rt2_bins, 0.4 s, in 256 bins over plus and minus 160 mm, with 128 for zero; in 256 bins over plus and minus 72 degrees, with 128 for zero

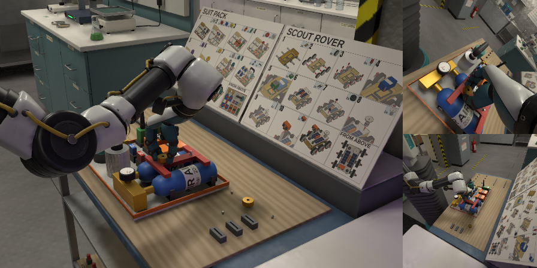R 477 -358 78, 0 -1 -100, 24 97 -1, 19, tips 14 29 124, 24 63 126, 6 62 126, -10 40 66, -22 39 59. Base. Camera -265 -834 535, 81 41 -42, 45 -89 0

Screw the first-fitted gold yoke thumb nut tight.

0 127 127 128 128 128 52 251 129 137 125 127 123 126 128 123 126 128 128 125 128 129 126 128 128 128
